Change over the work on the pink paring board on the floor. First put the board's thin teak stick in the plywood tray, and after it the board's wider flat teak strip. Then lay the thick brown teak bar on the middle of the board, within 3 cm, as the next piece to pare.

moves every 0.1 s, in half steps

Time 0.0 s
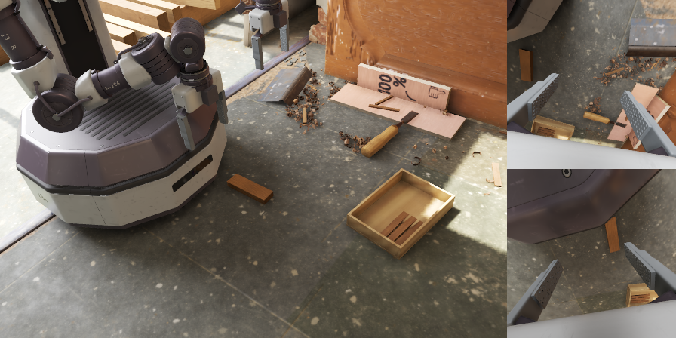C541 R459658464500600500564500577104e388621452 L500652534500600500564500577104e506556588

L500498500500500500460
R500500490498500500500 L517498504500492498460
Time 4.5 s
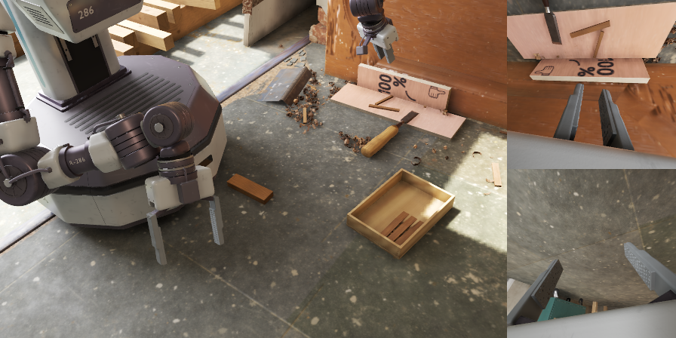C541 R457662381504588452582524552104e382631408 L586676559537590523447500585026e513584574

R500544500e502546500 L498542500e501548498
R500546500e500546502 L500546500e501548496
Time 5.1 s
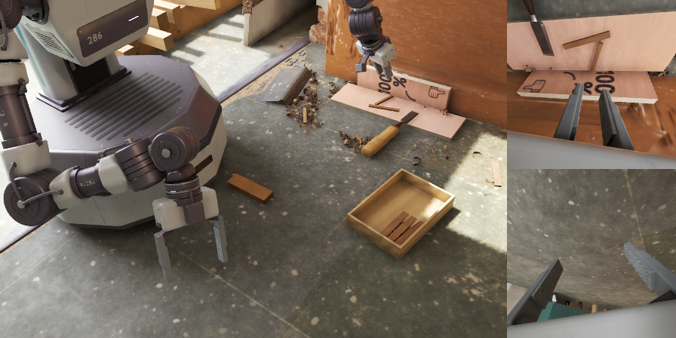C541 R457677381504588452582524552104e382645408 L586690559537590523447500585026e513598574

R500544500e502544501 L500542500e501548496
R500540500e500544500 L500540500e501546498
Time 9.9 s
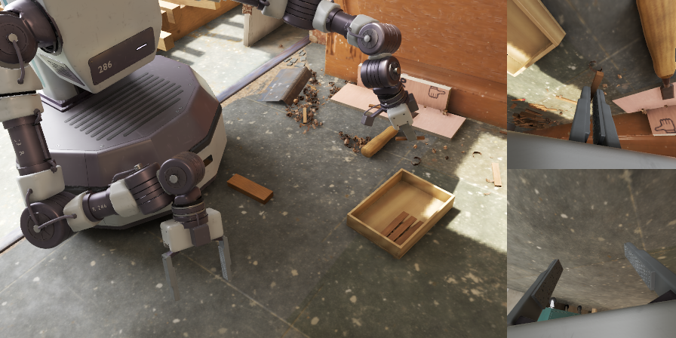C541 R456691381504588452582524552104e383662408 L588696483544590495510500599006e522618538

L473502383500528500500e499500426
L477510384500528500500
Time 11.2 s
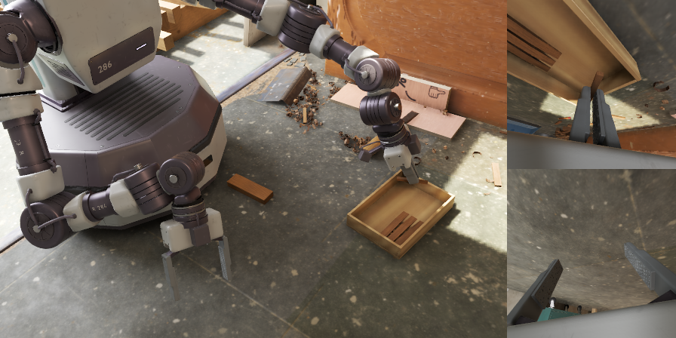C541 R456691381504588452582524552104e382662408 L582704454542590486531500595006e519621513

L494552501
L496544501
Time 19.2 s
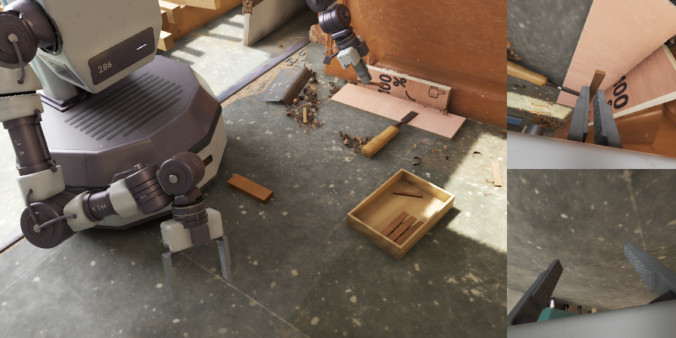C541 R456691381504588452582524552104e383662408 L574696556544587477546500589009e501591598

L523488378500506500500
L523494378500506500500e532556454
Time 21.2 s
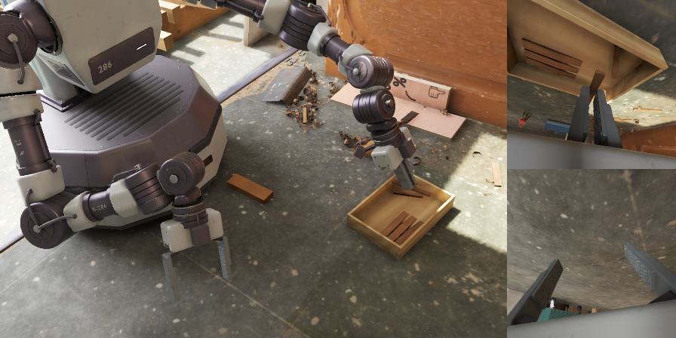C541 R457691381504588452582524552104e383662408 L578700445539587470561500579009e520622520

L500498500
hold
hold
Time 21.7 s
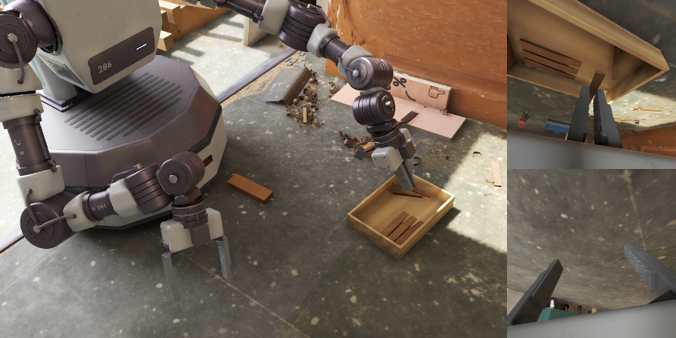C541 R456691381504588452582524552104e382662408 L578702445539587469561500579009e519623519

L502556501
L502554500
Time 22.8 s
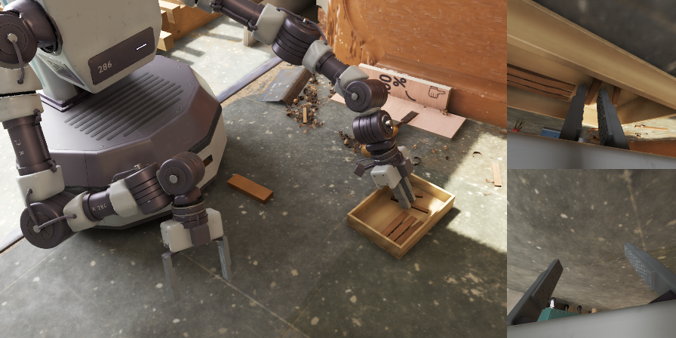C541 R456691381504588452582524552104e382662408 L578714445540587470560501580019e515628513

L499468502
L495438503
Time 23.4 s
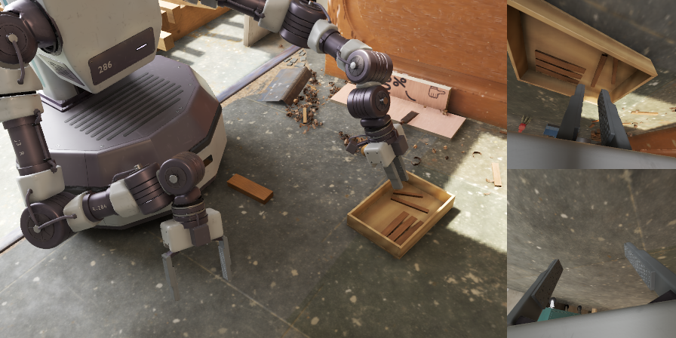C541 R456691381504588452582524552104e382662408 L570697447534591474561500579026e520621521

L374490533521502528538e500498490
L372498534521502528500e503490485
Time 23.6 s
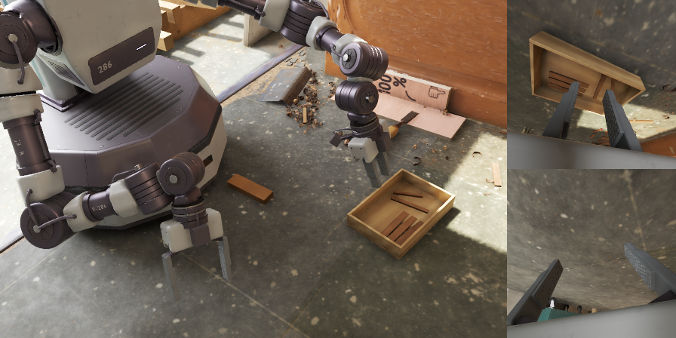C541 R456691381504588452582524552104e382662408 L557696451525595480561500579043e521621521

L370500532523502528500e506478480
L368500535523502528500e513458476
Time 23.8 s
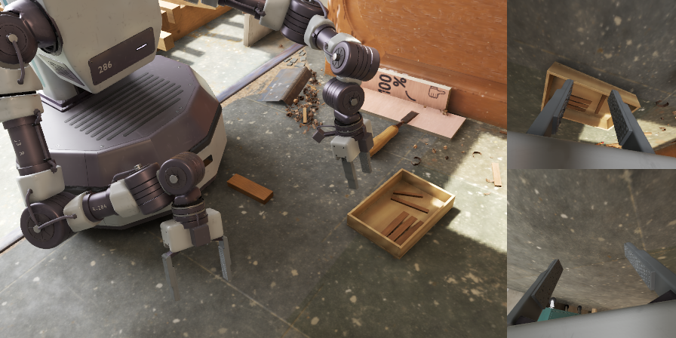C541 R456691381504588452582524552104e382662408 L545696454517598487562500579061e521619520

L368500535523502530500e515448474
L369500537523500530500e512448471
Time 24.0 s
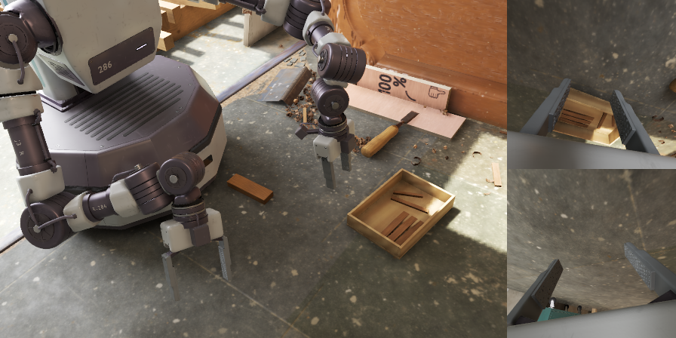C541 R456691381504588452582524552104e382662408 L532696457508599494562500578064e523614518

L369500537523500530500e506458466
L367498537523502530500e502466463
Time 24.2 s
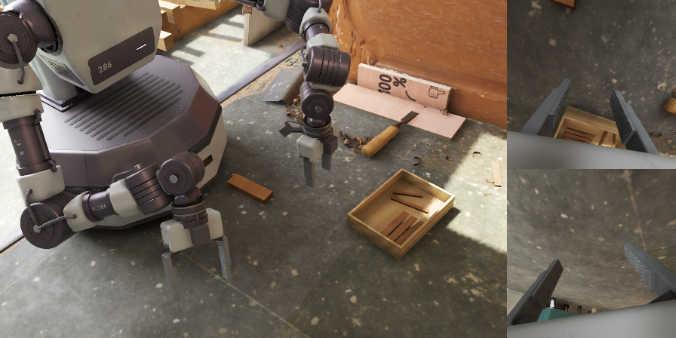C541 R456691381504588452582524552104e383662408 L523696459501600499562500578064e524610515

L369498537523502530500e497474462
L368498535523502528500e494476456
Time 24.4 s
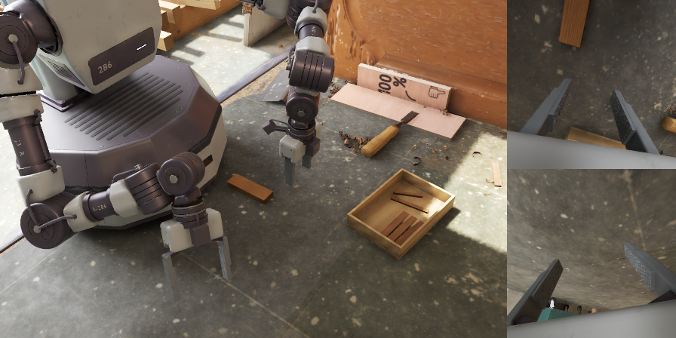C541 R457691381504588452582524552104e383662408 L507696464489599508563500578064e524607512

L368506535523502528500e491478451
L376514533520502526500e489484451
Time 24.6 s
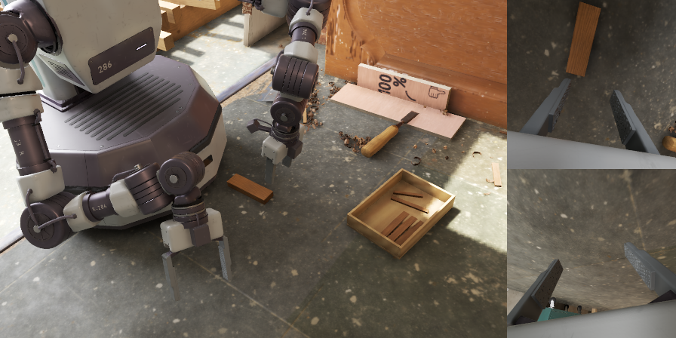C541 R457691381504588452582524552104e383662408 L497697466483598514563500577064e523605507

L399522525512500518500e489490460
L423526520506500509500e489502472
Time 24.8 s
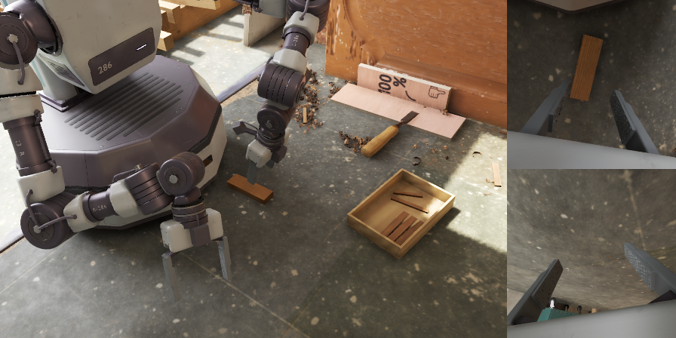C541 R456691381504588452582524552104e383662408 L486698469476595520564500577064e522604503

L457518510e493506487
Le495510495
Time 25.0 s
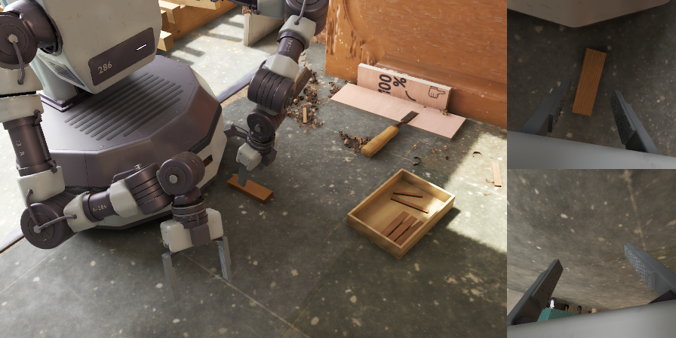C541 R456691381504588452582524552104e383662408 L479701471474594522564500577064e521604501

hold
hold
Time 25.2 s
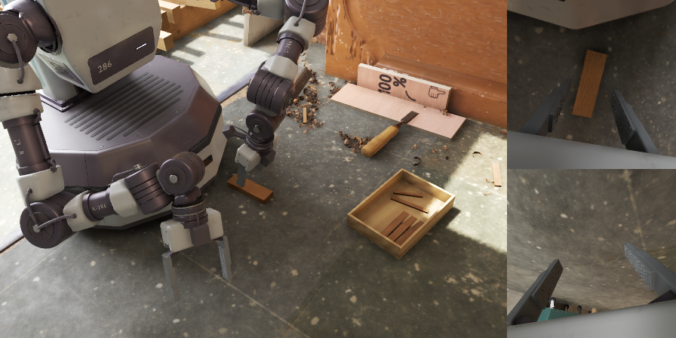C541 R457691381504588452582524552104e382661408 L478702471474594522564500577064e521605501

hold
hold
L498518500
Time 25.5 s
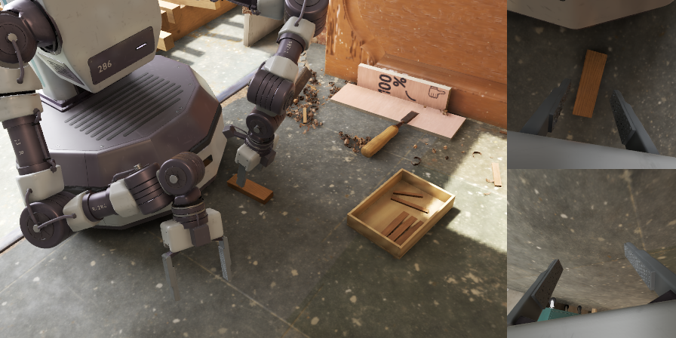C541 R456691381504588452582524552104e382661408 L478702471473594522564500577064e521605501

L496538499
L494552501
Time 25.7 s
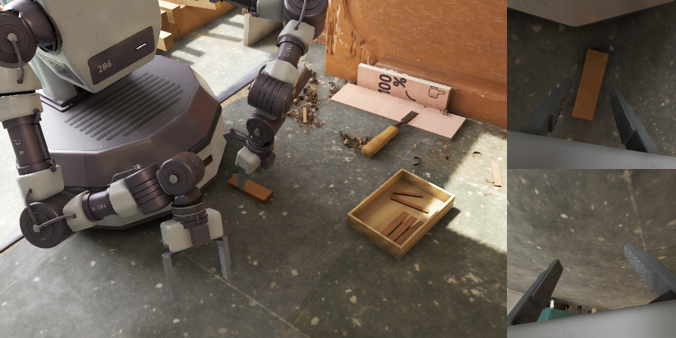C541 R456691381504588452582524552104e382661408 L478705471473594522564500577064e520607501

L498550499
L500542500
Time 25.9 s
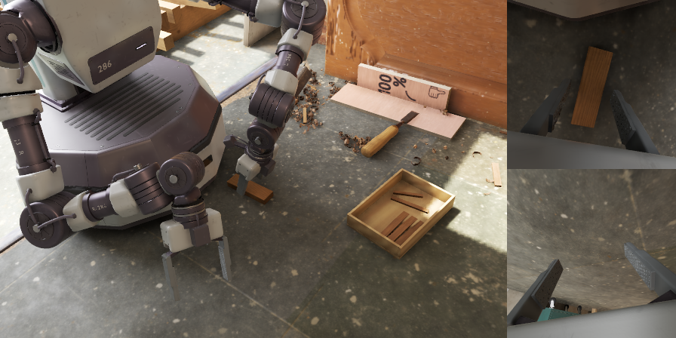C541 R456691381504588452582524552104e382661408 L477709471473594522564500577064e518611500

L500530500
L500514500
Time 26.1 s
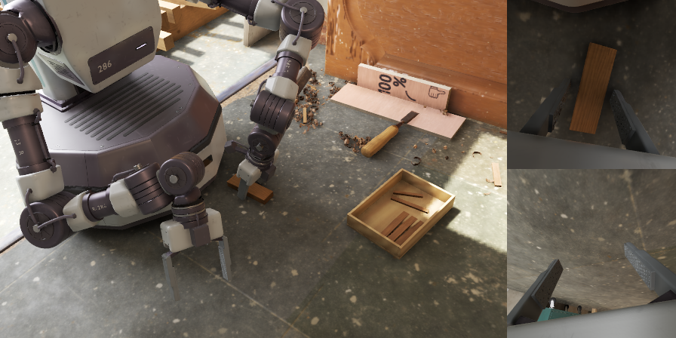C541 R456691381504588452582524552104e382661408 L477714471473594522564500577064e517613500

L500504500
hold
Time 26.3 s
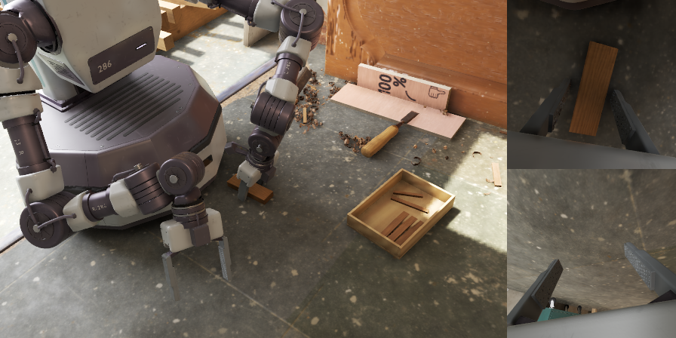C541 R456691381504588452582524552104e382661408 L477715471473594522564500577064e517613500

L500500500500500498460
L500498500500500500460
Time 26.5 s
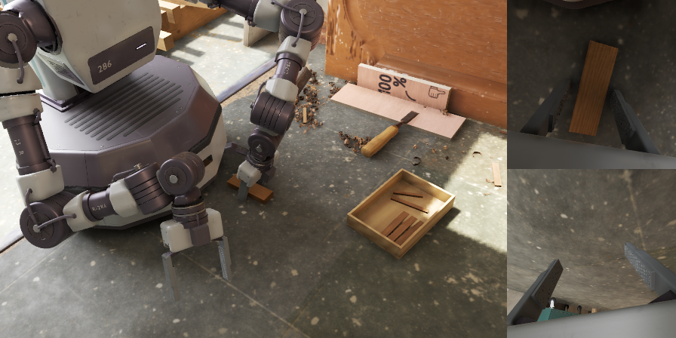C541 R457691381504588452582524552104e382661408 L477715471474594522564500577062e517613500

L500498500500500500460
L500498500500500500460
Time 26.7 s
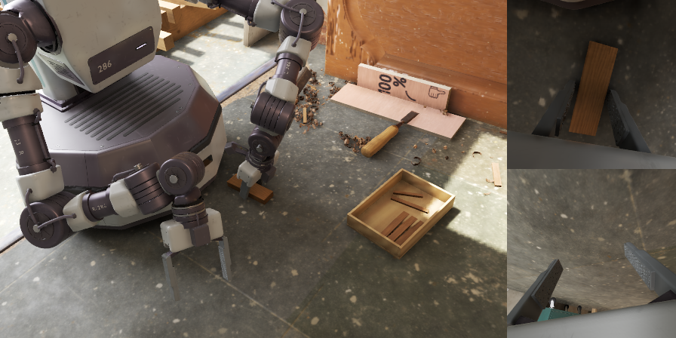C541 R456691381504588452582524552104e382661408 L478715471474594522564500577046e517613500

L500500500500500500460
L500500500500500500460
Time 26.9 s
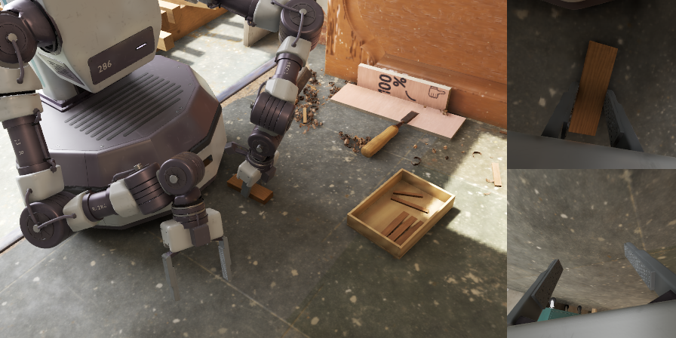C541 R456691381504588452582524552104e382661408 L477715471474594522564500577040e517613500

L500500500500500500490
L500498500500500500490
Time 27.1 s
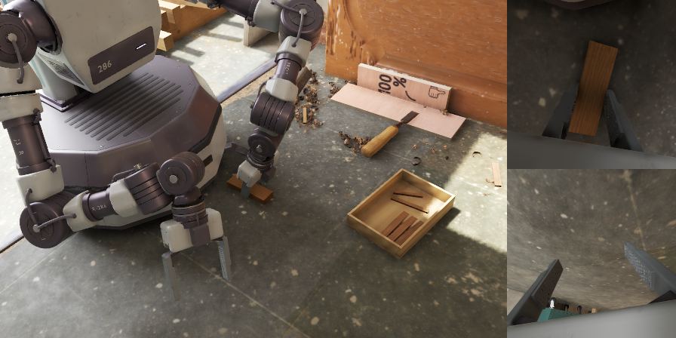C541 R456691381504588452582524552104e382661408 L477715471474594522564500577039e517613500

L500498500500500500490
hold
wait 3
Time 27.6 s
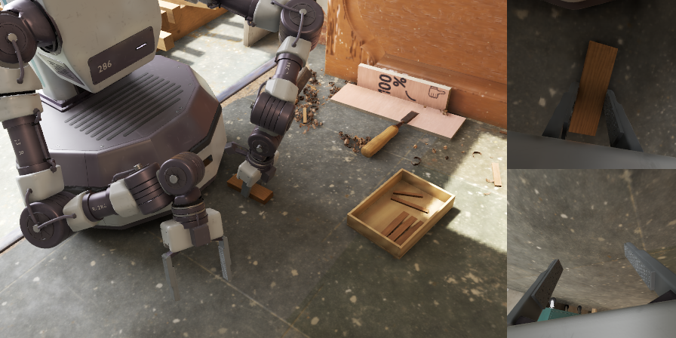C541 R456691381504588452582524552104e382661408 L477714471473594522564500577039e517613500

L500472500
L505442503500504500500e516462507
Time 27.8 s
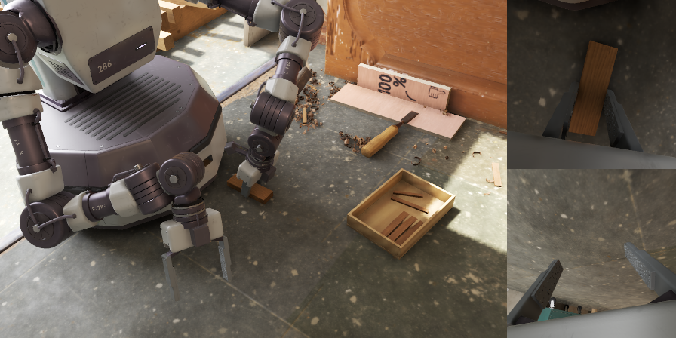C541 R456691381504588452582524552104e382661408 L477713471473594522564500577039e518613500

L525420519500520500500e523440509
L545424537500540500500e524418505
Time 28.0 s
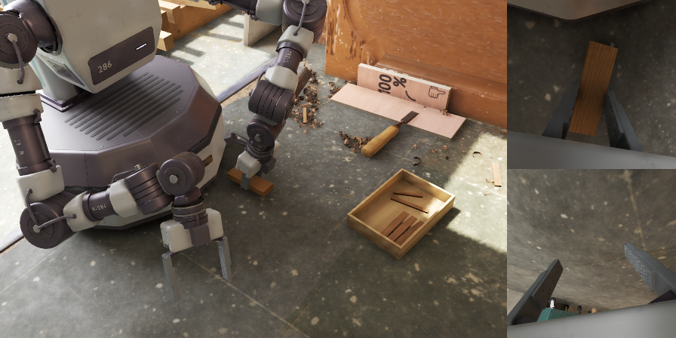C541 R456691381504588452582524552104e382662408 L479705472475594523568500574039e520607501

L570446554500558500500e520418506
L585472565500568500500e515438511
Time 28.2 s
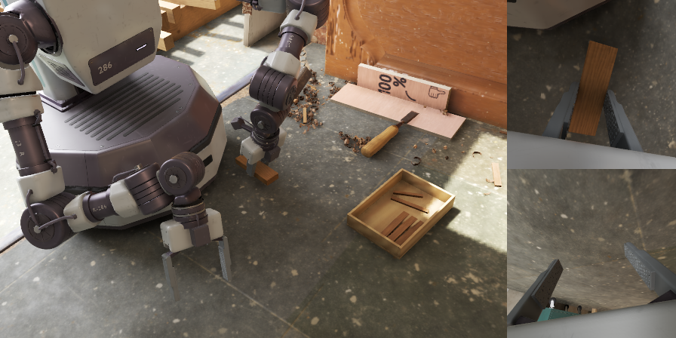C541 R456691381504588452582524552104e383662408 L486699477480594527580500560039e522598502

L594490571502570500500e513462520
L596498570502570500500e512474526
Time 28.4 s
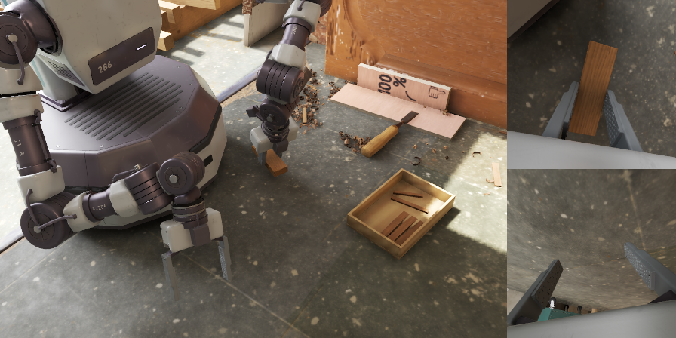C541 R457691381504588452582524552104e383662408 L492698482485594530590501544039e524594504

L596498570502572500500e512474536
L598498568500572498500e514484544
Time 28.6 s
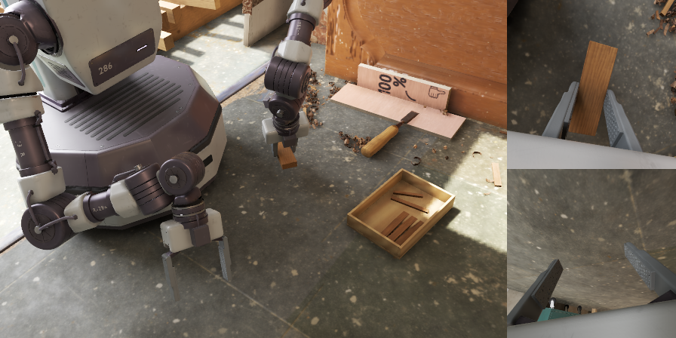C541 R456691381504588452582524552104e383662408 L502699489492594533598500522039e525591507

L595498566500572498500
L595500566500572500500
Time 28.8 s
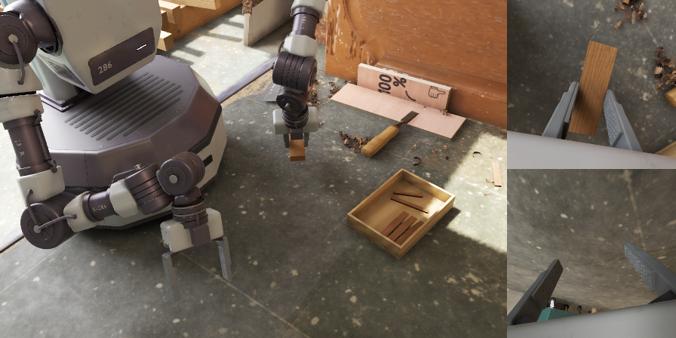C541 R456691381504588452582524552104e383662408 L514699497503594534600500491039e527590513

L597496566500572500500
Re500498500 L595498564500572500500e511490582
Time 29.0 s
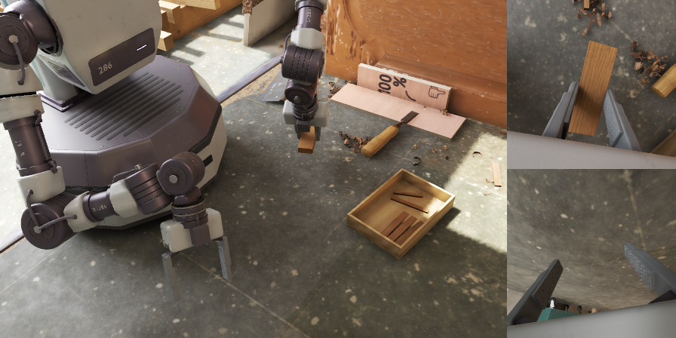C541 R456691381504588452582524552104e383662408 L523699504511594532594501467039e528588520

L594498562500572498500e508506605
L594500560500572498500e502520623
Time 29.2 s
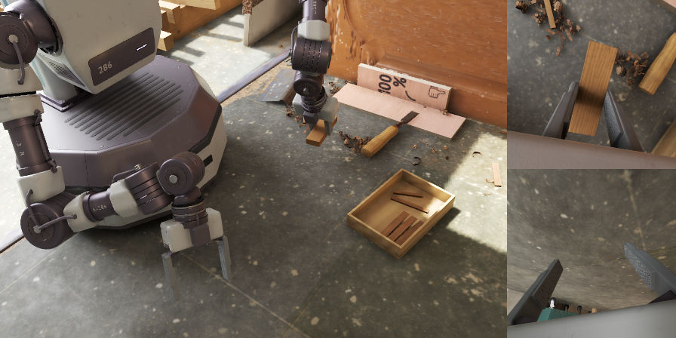C541 R456691381504588452582524552104e383662408 L533698510518594528584500445039e529588530

L594500560500572498500e492524633
L594498560500574498500e483516637
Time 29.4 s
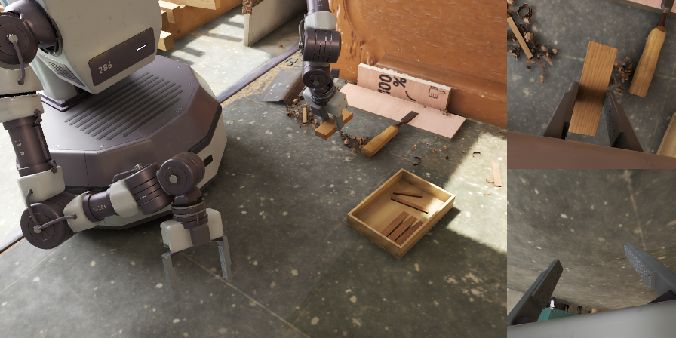C541 R456691381504588452582524552104e383662408 L540699514523594524572500431039e528590543

L592496561500572498500e473512630
L594496560500572498500e467504616
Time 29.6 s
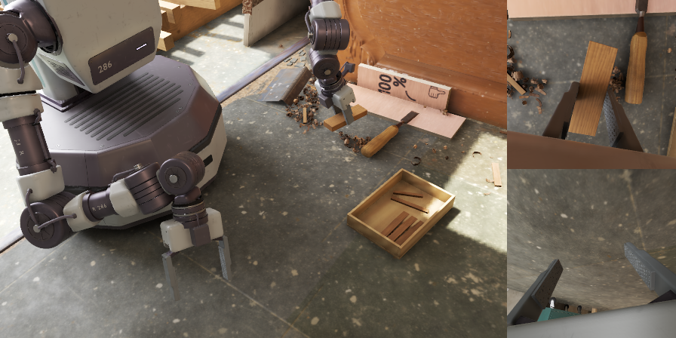C541 R457691381504588452582524552104e382662408 L551699522530594516548500412039e526591555

L594498560500572498500e465500605
L592498559498572499500e463504589
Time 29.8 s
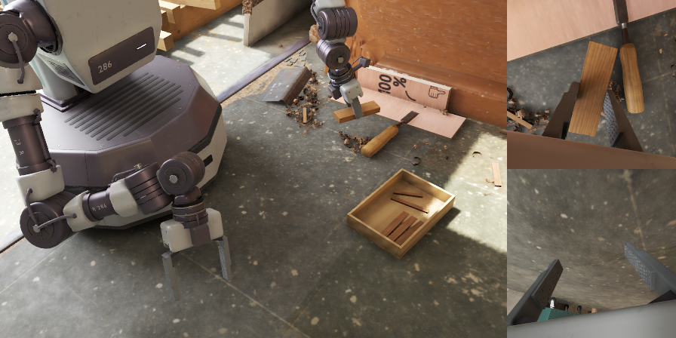C541 R457691381504588452582524552104e382662408 L561699528533594509525500403039e523591566

L590498559498562499500
L591500563500548498500
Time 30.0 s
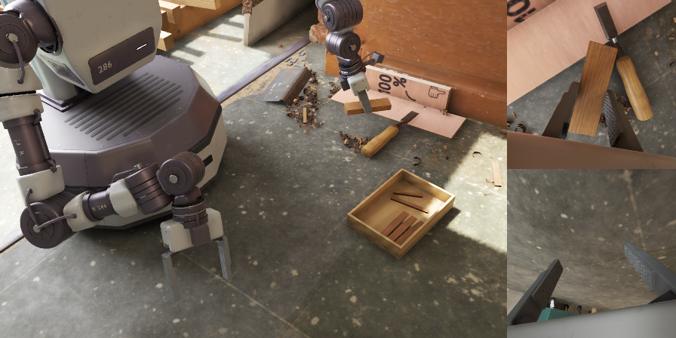C541 R456691381504588452582524552104e382662408 L567699533534594503508500400039e519591573

L587508566500528498500
L581518567
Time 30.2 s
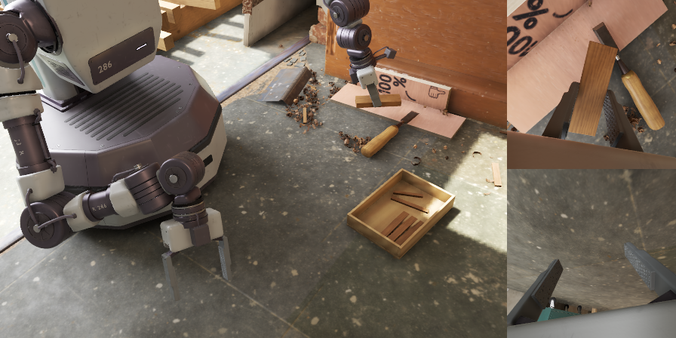C541 R456691381504588452582524552104e382662408 L578700541534594497492500400039e519592574

L563524559
L545524545
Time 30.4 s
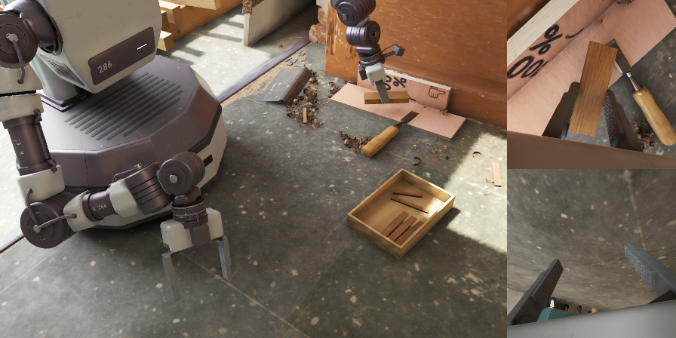C541 R457691381504588452582524552104e382662408 L585703547534594497491500400039e519594573

L524516525
hold
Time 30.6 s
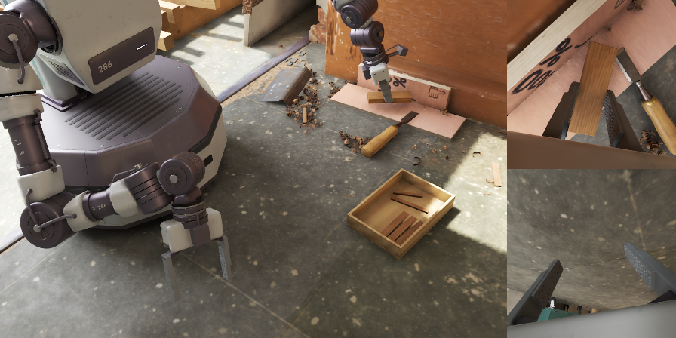C541 R457691381504588452582524552104e382662408 L588705550534594497491500400039e520596571

hold
hold
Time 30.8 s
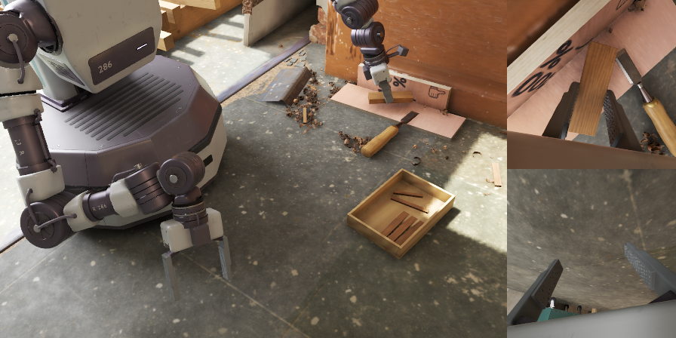C541 R457691381504588452582524552104e382662408 L588705551534594497491500400039e520596571

hold
L500512500
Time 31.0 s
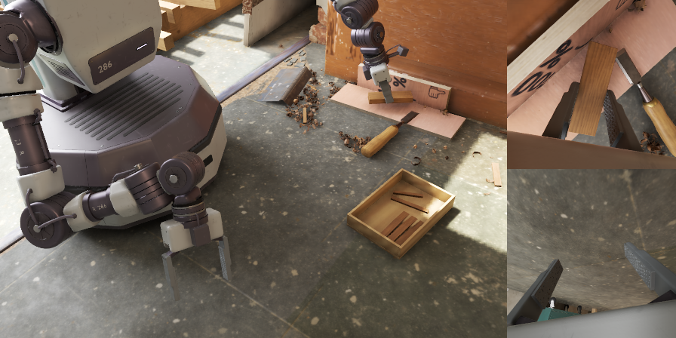C541 R457691381504588452582524552104e382662408 L588705551534594497491500400039e520596571

L502526500
L502532500
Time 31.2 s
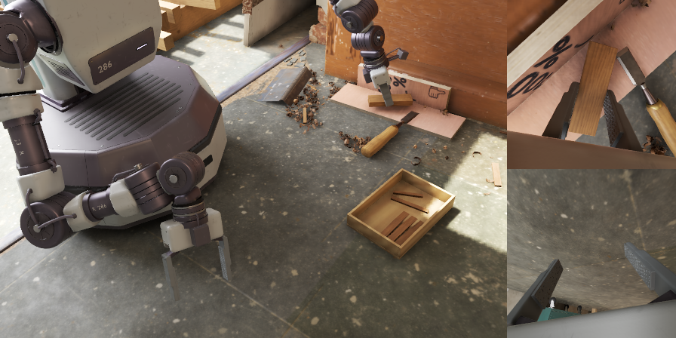C541 R456691381504588452582524552104e382662408 L588708551534594497491500400039e520598569

L500524500
L500512500
